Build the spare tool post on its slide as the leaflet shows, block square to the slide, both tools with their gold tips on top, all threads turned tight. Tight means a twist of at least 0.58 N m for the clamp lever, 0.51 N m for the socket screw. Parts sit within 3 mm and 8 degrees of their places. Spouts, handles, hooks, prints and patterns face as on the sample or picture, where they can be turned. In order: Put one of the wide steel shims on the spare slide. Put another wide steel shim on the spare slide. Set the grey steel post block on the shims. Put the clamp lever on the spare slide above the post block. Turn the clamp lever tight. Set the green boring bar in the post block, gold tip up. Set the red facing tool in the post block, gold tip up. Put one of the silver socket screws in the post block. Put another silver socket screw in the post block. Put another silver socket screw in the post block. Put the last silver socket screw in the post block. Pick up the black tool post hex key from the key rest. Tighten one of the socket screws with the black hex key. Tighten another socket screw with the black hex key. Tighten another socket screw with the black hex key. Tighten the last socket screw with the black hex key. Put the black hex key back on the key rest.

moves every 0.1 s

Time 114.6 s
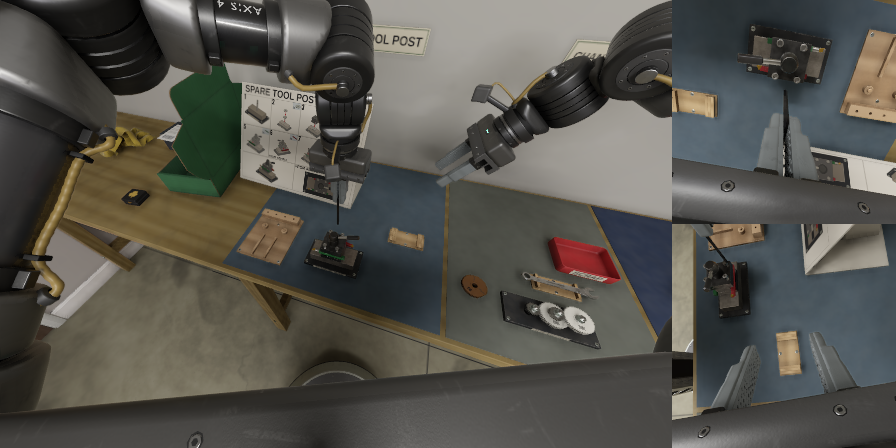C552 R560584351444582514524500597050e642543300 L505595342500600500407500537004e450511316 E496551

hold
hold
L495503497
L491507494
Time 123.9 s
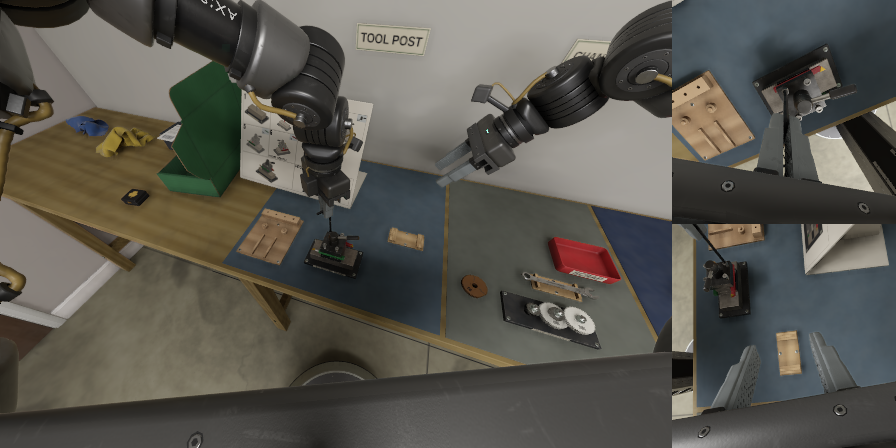C552 R560584350444582514524500597050e642543300 L498601337500600500543500410004e450497307 E496551

L498500504500561500500e500502502
L499500504500561501500e502502501
L500500504500560500500e501503502
L501500504501560500500e503502500
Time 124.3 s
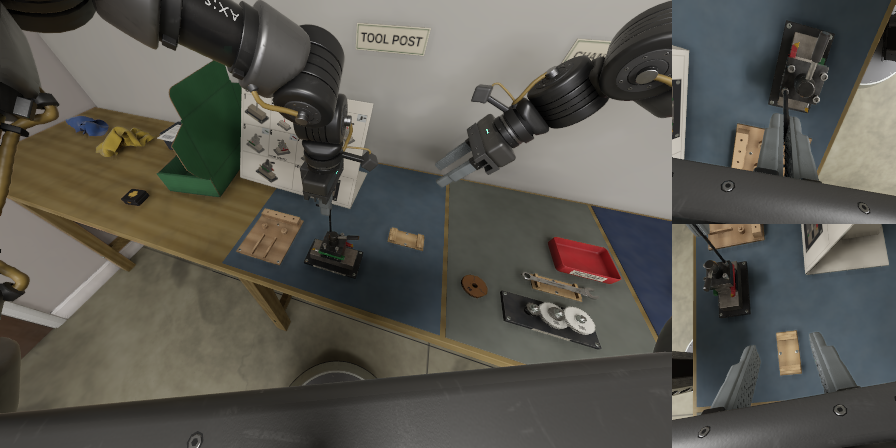C552 R560584350444582514524500597050e642543300 L497601338500600500459500409004e450498308 E496551

L502500504501561500500e502503502
L503500503500561500500e505501500
L503500503500557500500
L502500501501536500500
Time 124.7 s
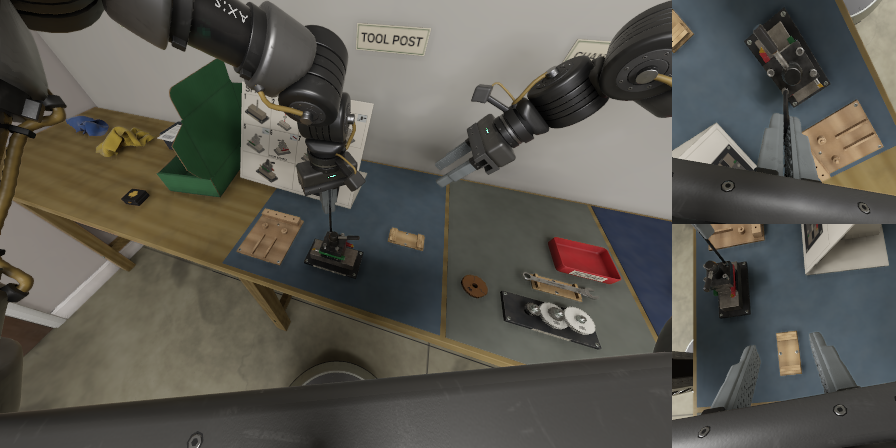C552 R560584350444582514524500597050e642543300 L499601340500600500405500468004e452498307 E496551

L501500500501514500500
hold
hold
L500497500
